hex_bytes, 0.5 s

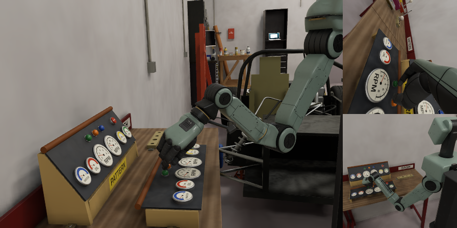R -22 362 875, -42 86 29, -63 -5 -77, 13, tips 20 34 148, 20 79 150, 8 52 89, -14 48 79. Base. Camera 450, -1 23 97, 100 5 0

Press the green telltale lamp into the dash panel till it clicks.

8747FA8CA800800800E2B80080080080480E7FD800800800800800800800800800
